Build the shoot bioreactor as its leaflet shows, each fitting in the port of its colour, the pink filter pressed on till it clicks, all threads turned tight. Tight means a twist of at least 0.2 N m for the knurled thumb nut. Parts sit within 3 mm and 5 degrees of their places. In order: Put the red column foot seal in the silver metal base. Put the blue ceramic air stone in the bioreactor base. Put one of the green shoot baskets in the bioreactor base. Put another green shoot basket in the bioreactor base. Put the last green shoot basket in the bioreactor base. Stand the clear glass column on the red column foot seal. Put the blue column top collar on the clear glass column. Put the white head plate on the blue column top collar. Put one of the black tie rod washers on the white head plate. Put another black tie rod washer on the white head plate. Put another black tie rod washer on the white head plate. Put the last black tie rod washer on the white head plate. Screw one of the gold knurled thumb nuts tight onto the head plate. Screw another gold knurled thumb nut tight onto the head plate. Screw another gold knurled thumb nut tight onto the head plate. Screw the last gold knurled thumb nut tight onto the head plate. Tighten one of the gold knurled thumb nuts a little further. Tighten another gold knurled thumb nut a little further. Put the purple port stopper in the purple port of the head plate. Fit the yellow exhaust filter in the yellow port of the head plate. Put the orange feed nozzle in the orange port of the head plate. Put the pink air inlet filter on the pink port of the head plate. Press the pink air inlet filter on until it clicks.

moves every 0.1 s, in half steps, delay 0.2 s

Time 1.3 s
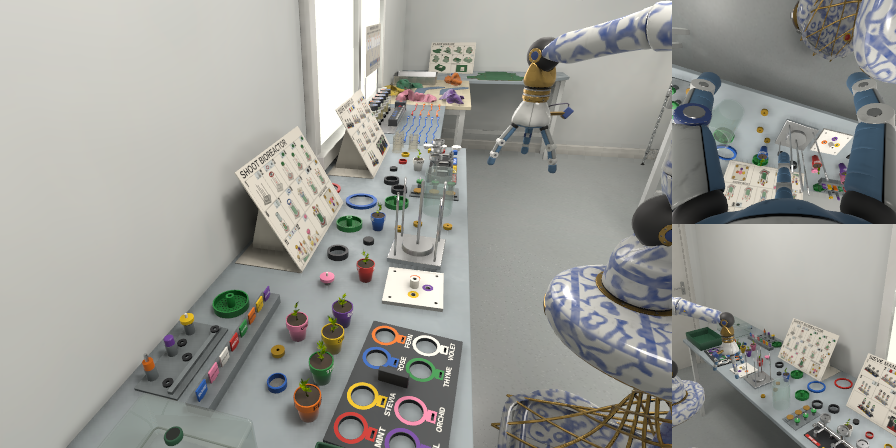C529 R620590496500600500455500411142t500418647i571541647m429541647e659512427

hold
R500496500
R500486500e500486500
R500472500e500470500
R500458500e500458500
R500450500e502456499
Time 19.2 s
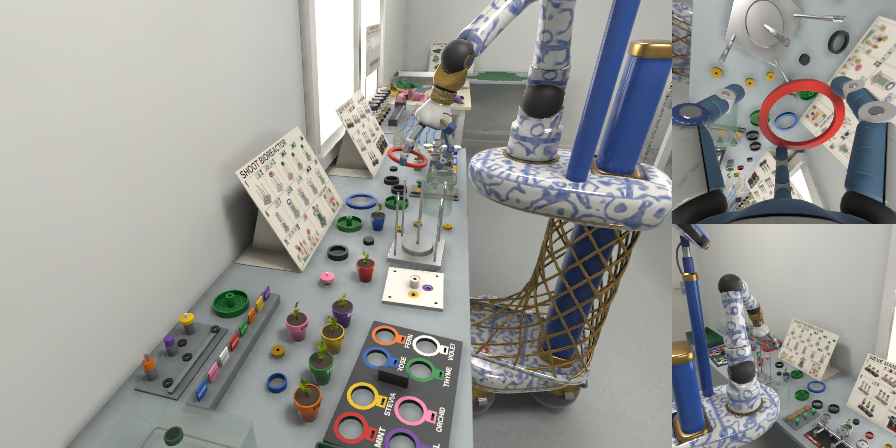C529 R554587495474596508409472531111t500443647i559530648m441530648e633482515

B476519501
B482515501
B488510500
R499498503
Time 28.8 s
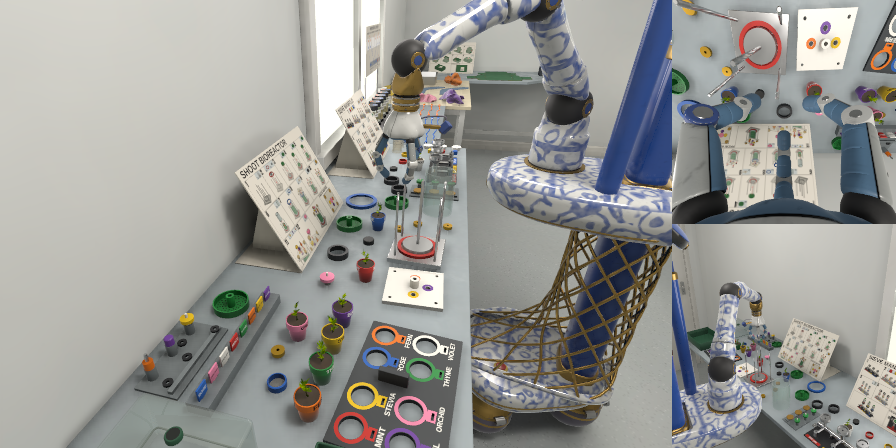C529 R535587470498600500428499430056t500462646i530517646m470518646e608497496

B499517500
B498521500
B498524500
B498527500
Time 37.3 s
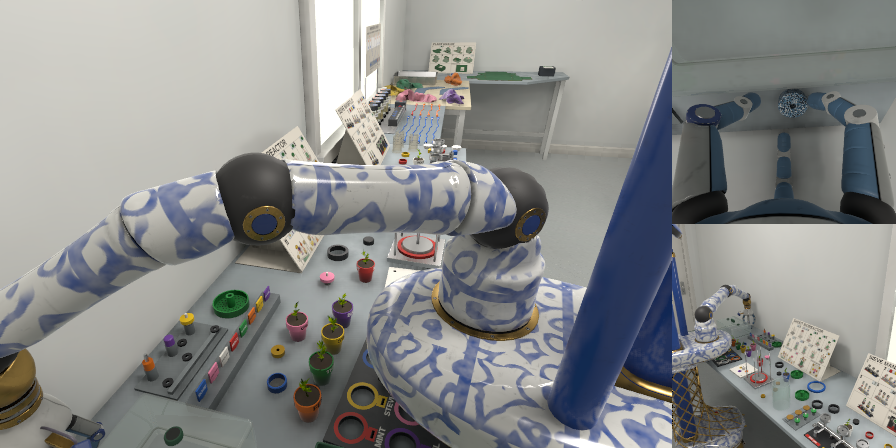C529 R401639328495600501424497436061t500462647i533520647m467519647e476545345

R500524500
R500514500
hold
hold
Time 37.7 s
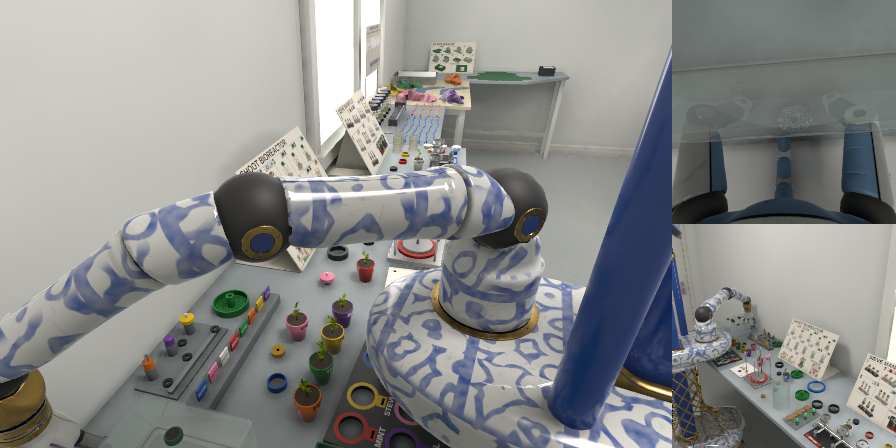C529 R401645328495600501423497436061t500462647i533520647m467519647e476549345

Rt500503500i497498500m503498500
Rt500506500i492495500m507496500
Ri495497500m506497500
Rt500506500i495497500m505497500
Rt500506500i499499500m501500500
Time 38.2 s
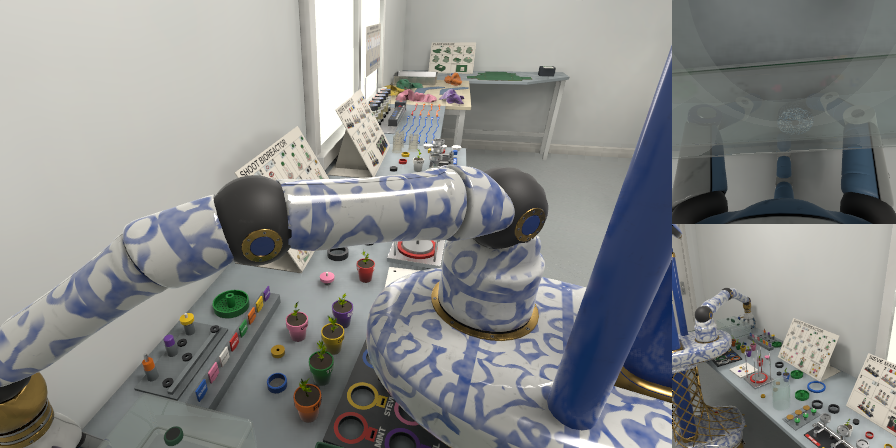C529 R401646328495600501423497436052t500466647i529517647m471517647e476549345

Rt500503499i495497498m504497498
Rt500504498i490495497m509495497
Rt500505497i487493495m512494496
Rt500505498
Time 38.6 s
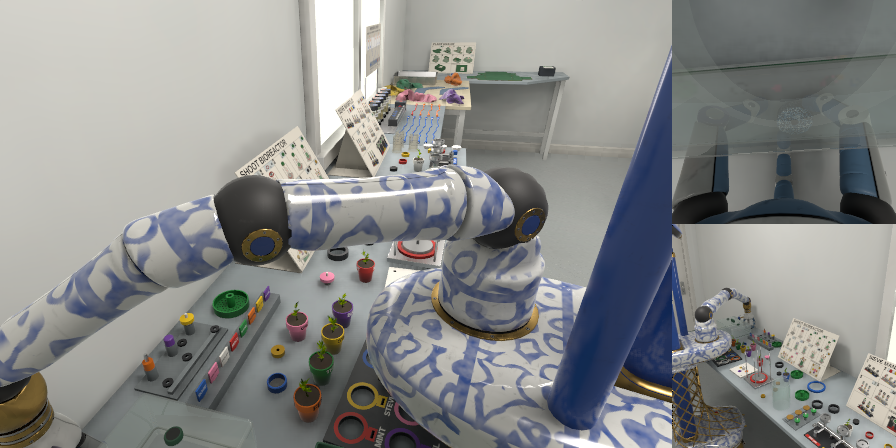C529 R401646328495600501423497436045t500471646i528515647m472515646e476549345

hold
Rt500501500i489498497
hold
hold
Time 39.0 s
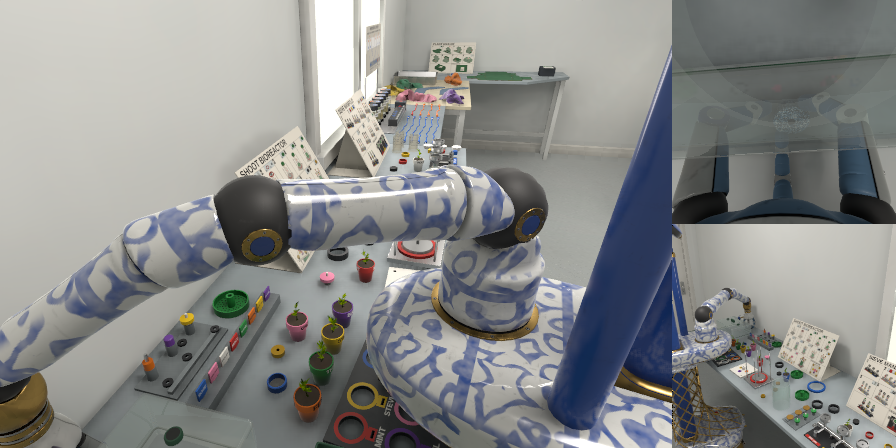C529 R401646328495600501423497436039t500476644i527511646m473512646e476549345

hold
R502468499
R500436500
R500402500
R506388506
R525392525499512498500e532404505
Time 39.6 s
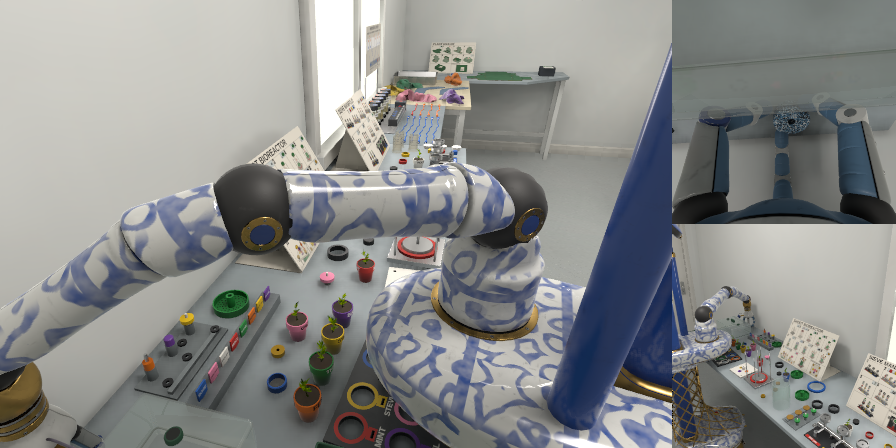C529 R401637327495600501423497436039t500476644i527511646m473512646e477541345

R547410549499524498500
R569440572499536498500
R583464587499542498500
R589478593499544498500
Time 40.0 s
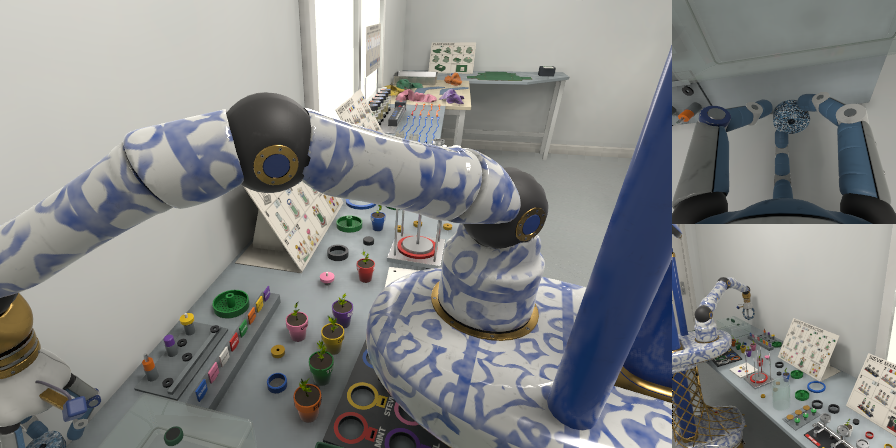C529 R407617334495600501417496445039t500476644i527511646m473512646e486519347

R590480595499544498500
R590480595498546496500
R590478595498546496500
R589480593498546496500e555448527
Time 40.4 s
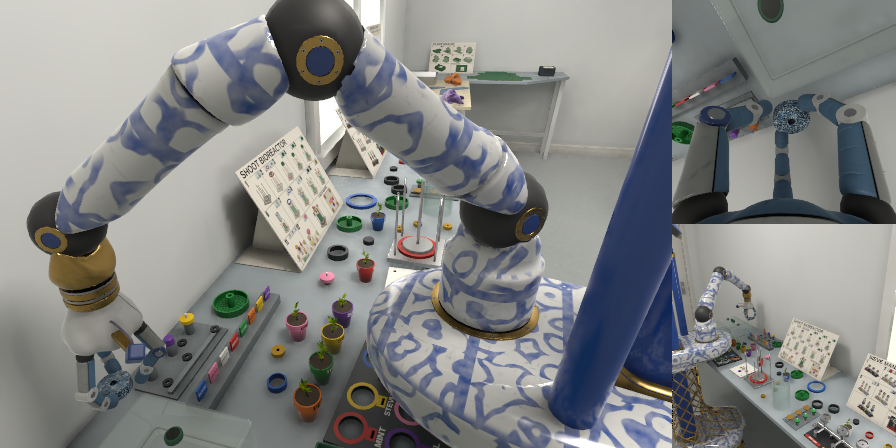C529 R426612353495600501404495474039t500476644i527511646m473512646e497502354

R590480595499546498500
R590480595501546497500
R590478595501546497500
R590480595498546496500
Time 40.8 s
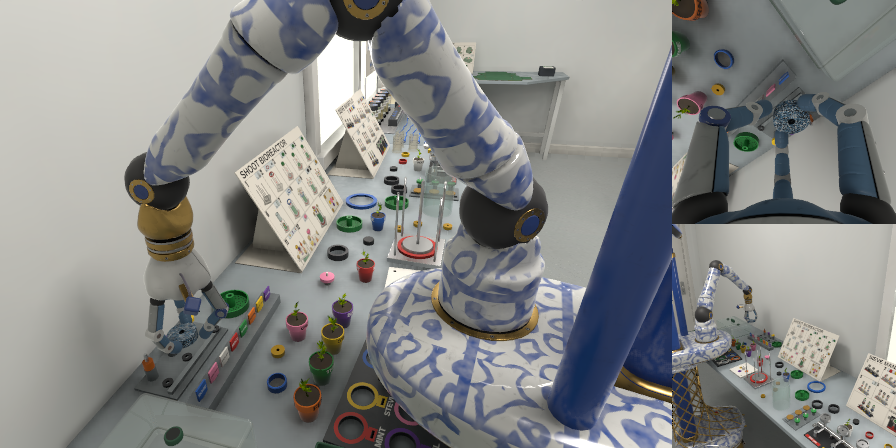C529 R444608371495600500400495506039t500476644i527511646m473512646e509491361

R590480595498544496500
R588480595501544497500
R590480595501546497500
R590478595499546498500
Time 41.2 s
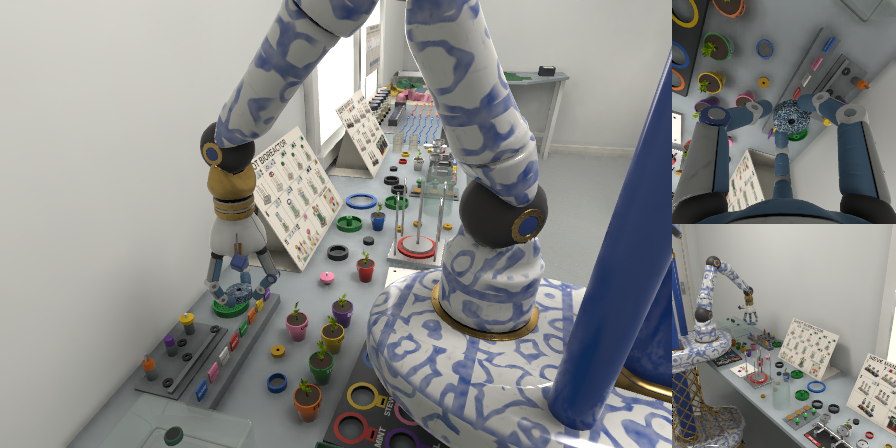C529 R463603390496600500407497537039t500476644i527511646m473512646e521484369

R591478596499546498500
R589480597501546497500
R591480596500546496500
R591480596500546496500
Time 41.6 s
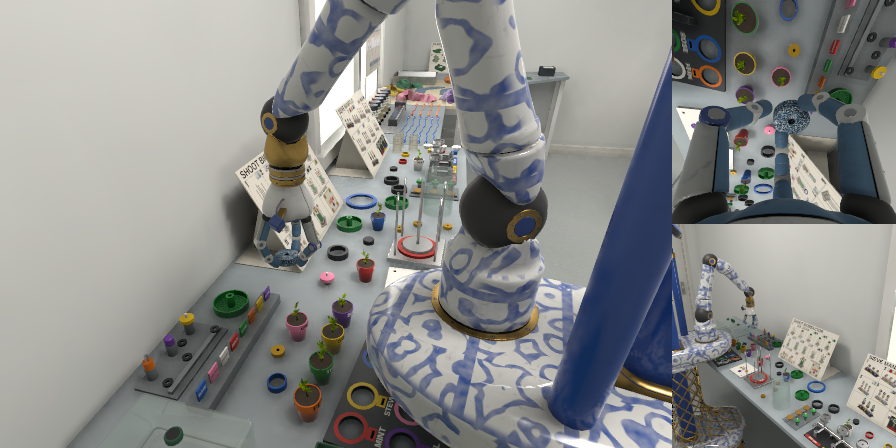C529 R482599409496600500424497565039t500476644i527511646m473512646e533480375

R592478598501546497500
R593478595501546497500e513496516
R591478596501546497500e501500515
R591480596501544497500e487504518
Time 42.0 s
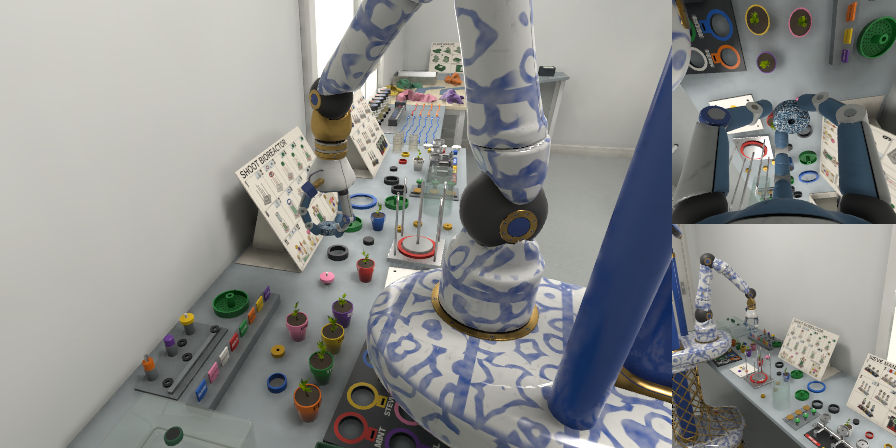C529 R498596426497600499445499583039t500476644i527511646m473512646e538479379

R591480596501544497500
R591480596503546496500
R591480596502546495500
R593482595500544496500
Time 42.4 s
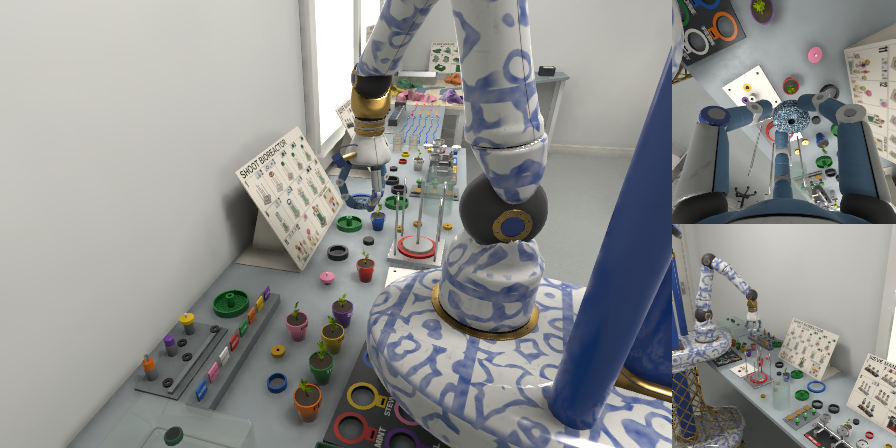C529 R519591447498600499478500597039t500476644i527511646m473512646e535480385

R593486595501544497500
R589490593502544499500
R583494585502542499500
R569498569501534497500
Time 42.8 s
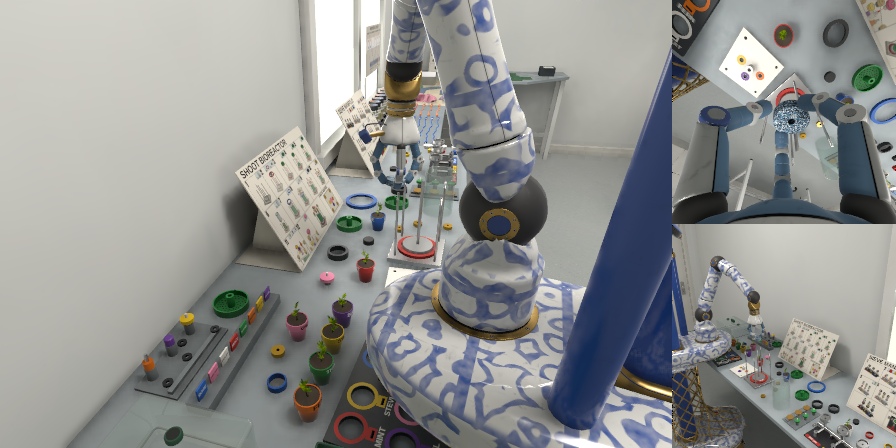C529 R538587466499600499510501599039t500476644i527511646m473512646e527486399

R550500550501524497500
R526500527502512499500
hold
hold
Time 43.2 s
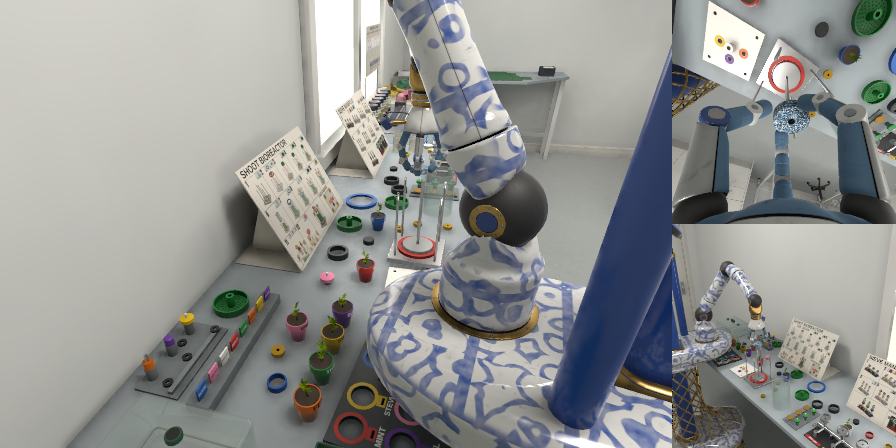C529 R551587479500600499532501595039t500476644i527511646m473512646e526491410

hold
hold
R503508494502502499500
R507516487
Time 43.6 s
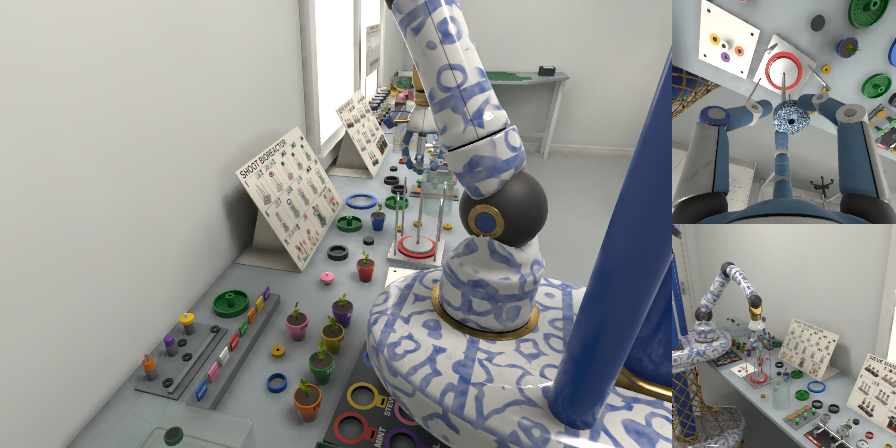C529 R551587480500600500532500595039t500476644i527511646m473512646e526491410

R507520487
R503520494
R501514497
R500506500
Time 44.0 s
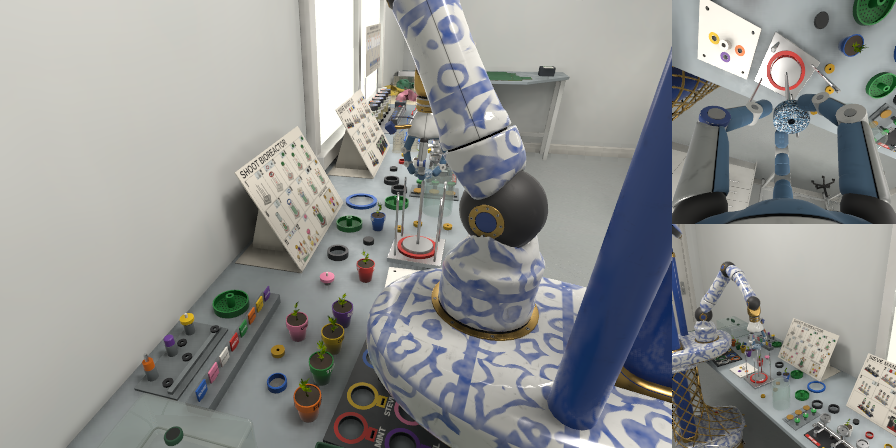C529 R552591477500600500533500594039t500476644i527511646m473512646e526491410

hold
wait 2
R500502500
R500506500
R500510500
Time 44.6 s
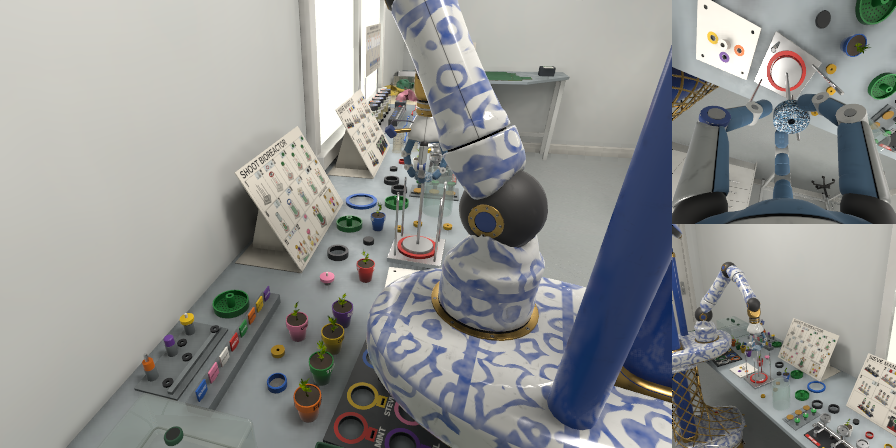C529 R552591477500600500533500594039t500476644i527511646m473512646e526491410

R500510500
R500510500
R500508500
hold
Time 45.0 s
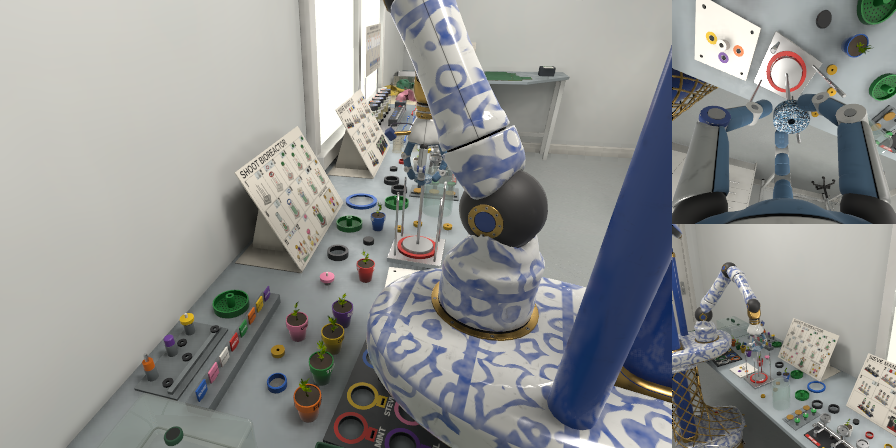C529 R552593477500600500533500594039t500476644i526511646m473512646e525492411

R500502500
hold
hold
R500506500
R500514500504500500500e492504502
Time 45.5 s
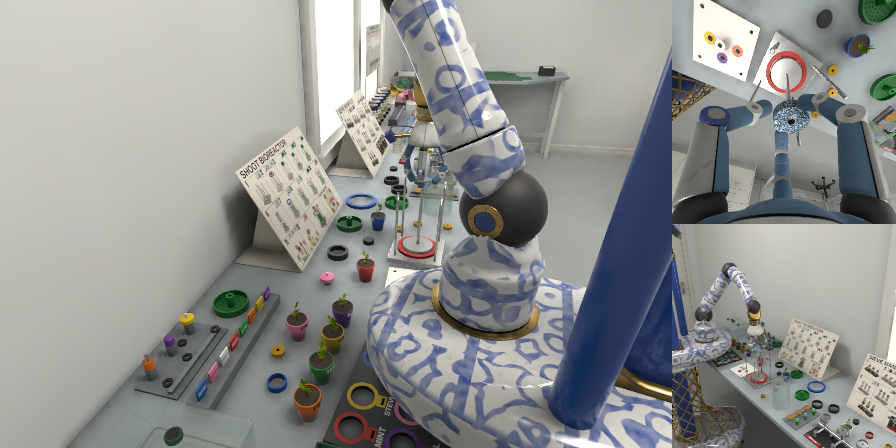C529 R552594477500600500533500594039t500476644i526511646m473512646e525492411

R499518498514500497500
R499518498523500492500
R498518496531500490500
R498518496535502488500
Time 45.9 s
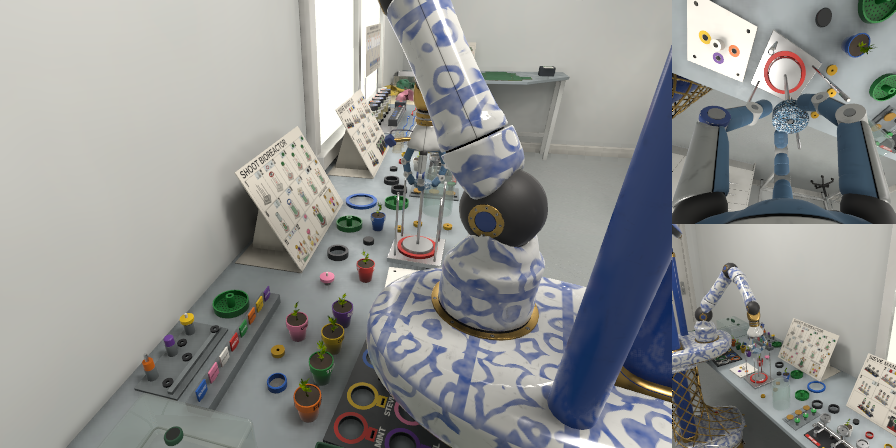C529 R552597477502600507533493594038t500476644i526510646m473511646e524491409

R498518496536502487500
R496520497536500487500
R497524499533500489500
R500528500528500489500
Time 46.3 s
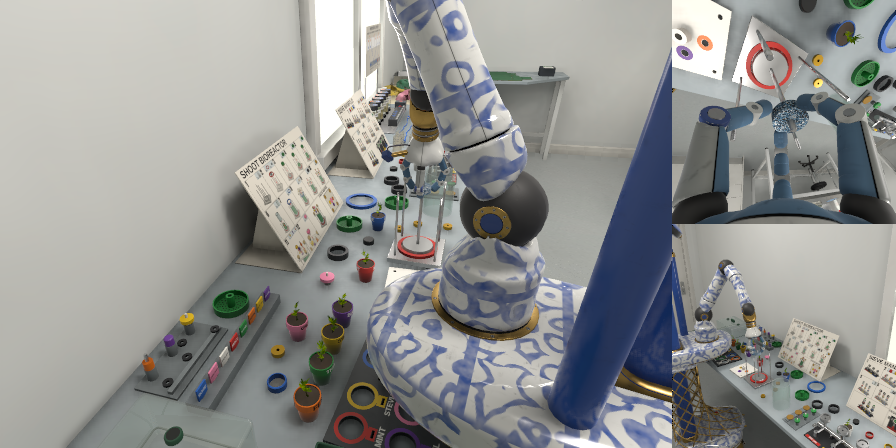C529 R552601477510595530532468589038t500476644i526510646m472511646e525487401

R500542500517500493500
R500556500
R503568501
R501574502
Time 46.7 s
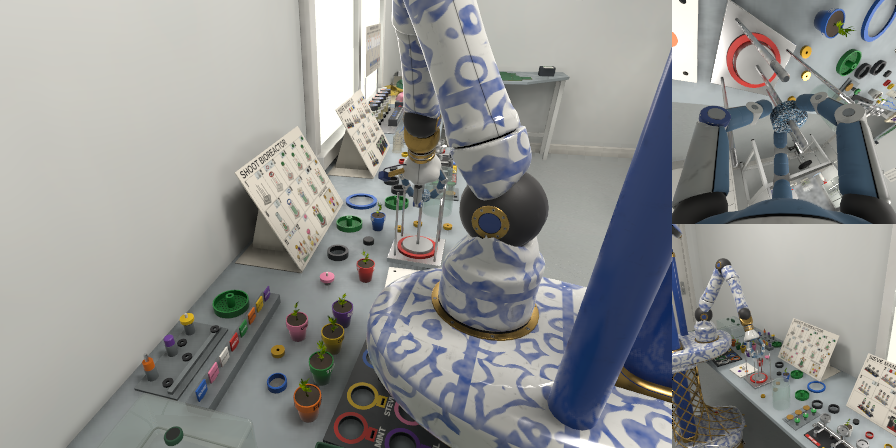C529 R552608477516588545529452583038t500476644i526509645m472510646e531487406

R500578500501500502500
R498576501
R498566501
R498554501m511499497
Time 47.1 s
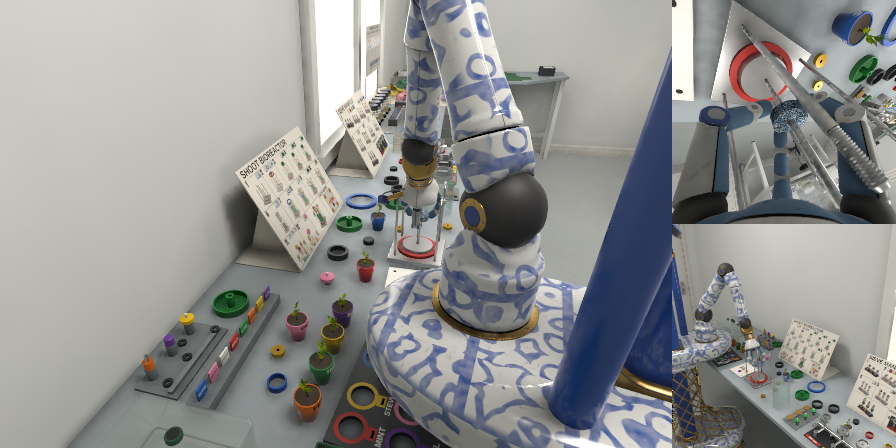C529 R552624477517587546529452582038t500476644i526509646m473510646e540494422

R500540500
R500528500i490498497m510498497
R500514500t500496501i495501499m506501499
Rt500488502i504506500m497505500
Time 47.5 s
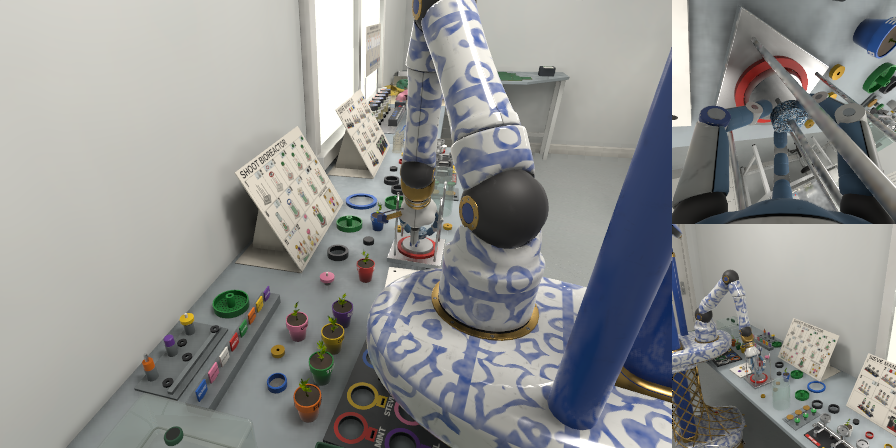C529 R552634477516588546529452583038t500476644i526509646m473510646e542501430

R500498500t500484502i509509501m492508501
R500496500t500487502i510510501m492509501
R500496500t500490501i507508501m494507501
R499496498t500491501i503504500
